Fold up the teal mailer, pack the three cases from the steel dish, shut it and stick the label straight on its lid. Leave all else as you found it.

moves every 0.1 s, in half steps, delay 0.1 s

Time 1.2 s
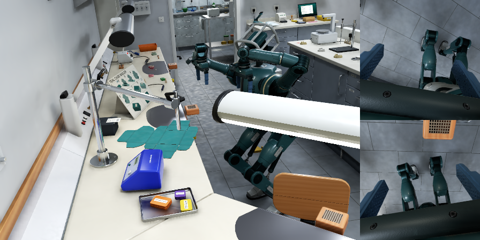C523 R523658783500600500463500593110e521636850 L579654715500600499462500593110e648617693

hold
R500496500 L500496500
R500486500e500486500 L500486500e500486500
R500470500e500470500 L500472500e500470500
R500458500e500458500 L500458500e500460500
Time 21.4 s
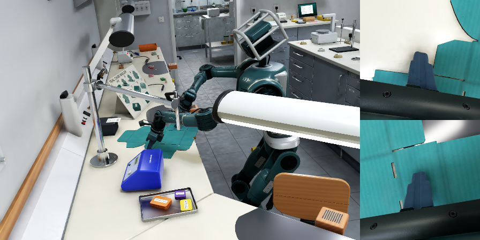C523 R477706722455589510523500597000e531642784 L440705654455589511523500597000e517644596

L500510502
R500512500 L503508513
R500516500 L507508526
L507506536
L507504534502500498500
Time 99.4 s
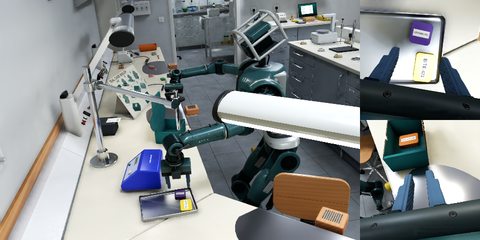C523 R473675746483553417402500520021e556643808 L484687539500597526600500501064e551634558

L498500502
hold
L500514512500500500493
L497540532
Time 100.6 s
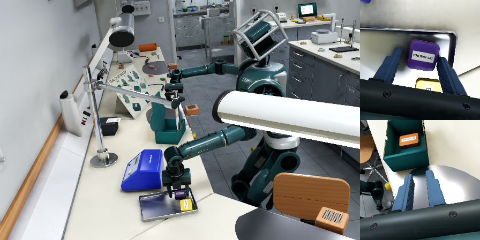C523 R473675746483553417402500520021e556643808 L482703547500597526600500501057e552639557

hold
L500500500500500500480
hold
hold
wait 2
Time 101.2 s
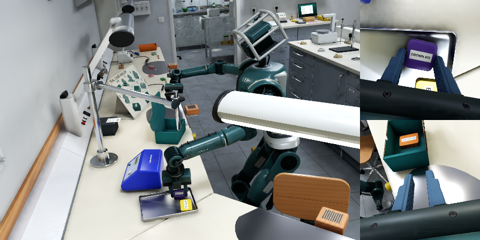C523 R473675746483553417402500520021e556643808 L482703547500597526600500501044e552639557

hold
L500500500500500500492
hold
L498488498
L497470495
L501450496500498500500
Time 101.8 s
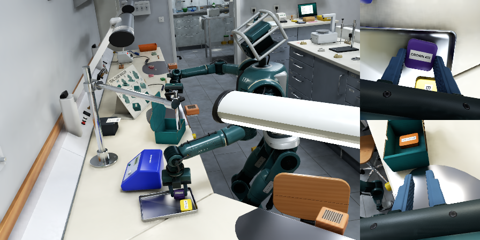C523 R473675746483553417402500520021e556643808 L482700546500597526600500501044e552638557

L511430496500494500500
L530438486500486500500
L548470473500474500500
L558498475500466500500
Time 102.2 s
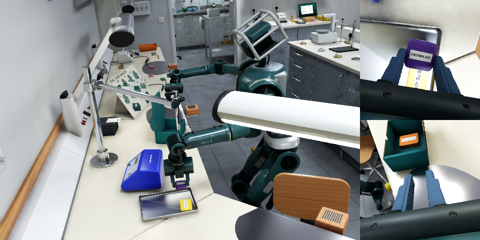C523 R473675746483553417402500520021e556643808 L488689543497597526599500512044e561635554

L559510492500464500500
L559510522500464500500
L555504558500464500500
L546496583500466500500
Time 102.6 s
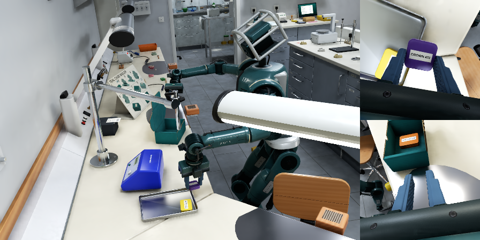C523 R473675746483553417402500520021e556643808 L501691548489597523592501539044e580637549

L536492593500466498500
L522490599502466498500
Re500500498 L509490602502466500500e518508500
L499490602500466500500
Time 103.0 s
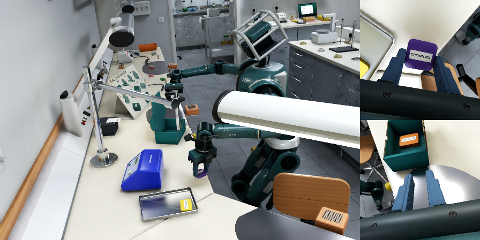C523 R473675746483553417402500520021e556643808 L506689569484597520579500561044e589638549

L493488601500466500500
L487488603500468500500
L475488601500472500500
L465490597500476500500
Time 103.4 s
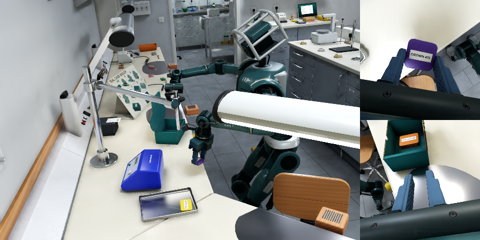C523 R473675746483553417402500520021e556643808 L503686591480597516563501578044e581636549

L460490594500478500500
L458488593500478500500
L458490593500478500500
L457490591502480502500e406480538
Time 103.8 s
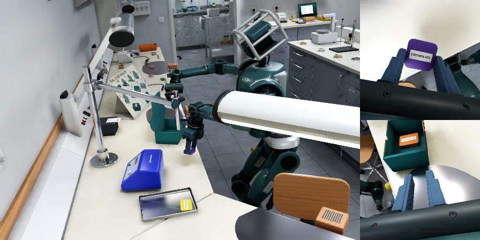C523 R473675746483553417402500520021e556643808 L494684612478597512549500587044e561634554

L453490590502482502500e404476547
L447488587500484502500
L445490589500486500500
L445490589500488500500
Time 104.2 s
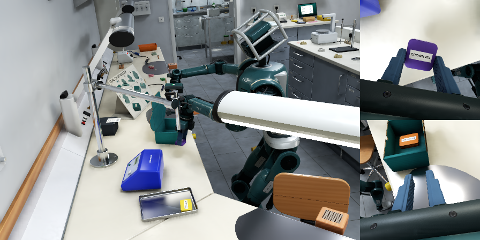C523 R473675746483553417402500520021e556643808 L483682631476597510538500593044e540630565

L445488589500488502500
L445488587500488502500e431484578
L445488587502488502500e438482581
L455490589502488502500
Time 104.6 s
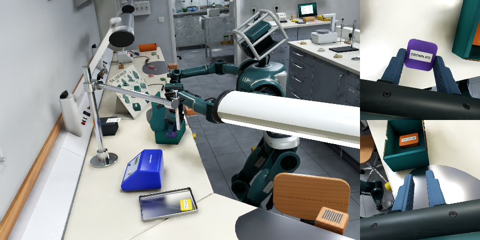C523 R473675746483553417402500520021e556643808 L471679650476597507529500596044e524627583

L468494595500492502500
L485500601500496500500
L502504600500498500500
L511504602e475494579
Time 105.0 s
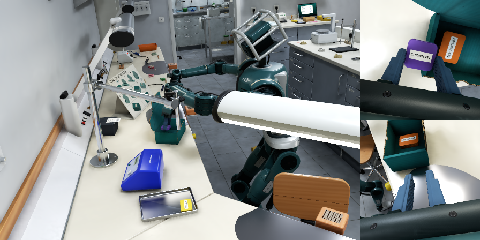C523 R473675746483553417402500520021e556643808 L468679672476597506525500597044e515626602

L515504603502500502500e478494585
L515504603e484496585
L514506601
L510504578
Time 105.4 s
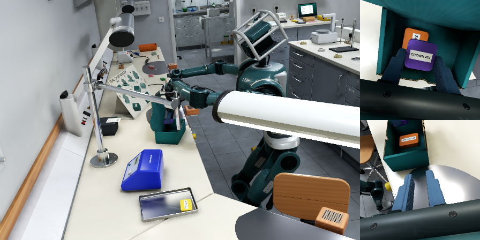C523 R473675746483553417402500520021e556643808 L471680694475597506525500597044e511625621

L506502538
hold
hold
L500500500
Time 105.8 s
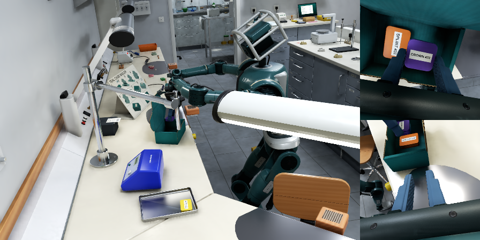C523 R473674746483553417402500520021e556643808 L472680699475597507525500597044e511626625

L502512509500498500500
L504532521500496500500
L505552524500496500500
L503564513
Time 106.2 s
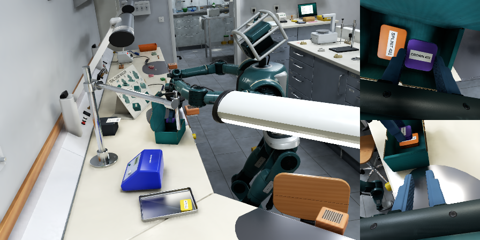C523 R473675746483553417402500520021e556643808 L472687703475597506523500597044e510629629

L501566504
L500566500e499526504
L500556500500500502500
L500542500
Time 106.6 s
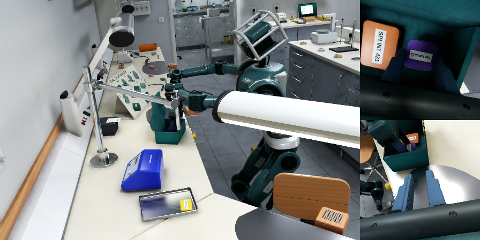C523 R473675746483553417402500520021e556643808 L472700703475597506522500597044e510636630

L500526500
hold
L502506498
hold
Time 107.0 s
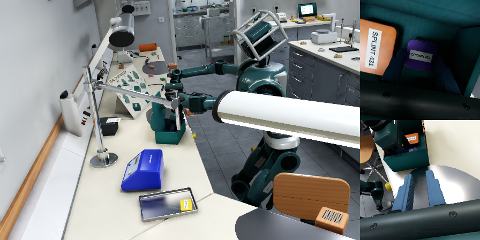C523 R473675746483553417402500520021e556643808 L472703703474596506522499598044e510637630

hold
L502506498498500498514
L502506498498500498511
hold
L500498500
